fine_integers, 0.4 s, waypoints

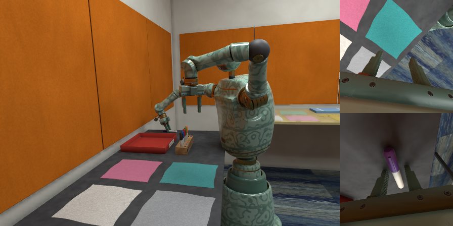R 414 -567 15, -34 17 -92, -48 -88 1, 36. L 431 274 320, -1 -2 -100, -100 0 1, 60. Base. Camera 707 1296 493, -16 -97 -17, -98 17 -5
41389,-56703,1517,-29050,7441,5866,3622,43109,27434,31977,22142,-22077,120,5963,0,0,0

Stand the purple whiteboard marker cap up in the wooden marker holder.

41369,-56679,1668,-29056,7454,5853,22,43134,27434,31970,22142,-22076,118,5963,1,0,-1
